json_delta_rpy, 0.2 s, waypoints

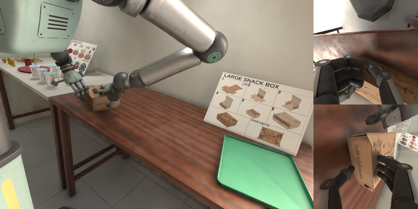R 431 -60 67, 52 57 -64, 44 46 77, 54, tips 0 -36 145, 23 35 147, 0 36 146, -23 36 146. L 383 48 62, 0 -47 -88, 57 73 -39, 0, tips 0 0 145, 23 -11 108, 0 -11 108, -23 -11 108. Base. Camera -305 -440 400, 91 14 -38, 20 -97 13

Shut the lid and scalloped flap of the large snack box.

{"right": {"position": {"x": -1.6, "y": -0.1, "z": -2.4}, "rotation": {"roll": -0.4, "pitch": 0.3, "yaw": 0.2}, "grip": 0.41, "index": {"index_x": 0.0, "index_y": -2.1, "index_z": -0.2}, "middle": {"middle_x": 0.0, "middle_y": -3.1, "middle_z": -0.2}, "ring": {"ring_x": 0.0, "ring_y": -3.9, "ring_z": -0.1}}, "left": {"position": {"x": 0.2, "y": 0.0, "z": -0.1}, "thumb": {"thumb_x": 0.0, "thumb_y": 0.7, "thumb_z": 0.4}, "index": {"index_x": 0.0, "index_y": -0.1, "index_z": -0.1}, "middle": {"middle_x": 0.0, "middle_y": 0.1, "middle_z": 0.1}, "ring": {"ring_x": 0.0, "ring_y": -0.1, "ring_z": -0.1}}, "base": {"forward": 0.1, "left": 0.0, "turn_left": 0.0}}
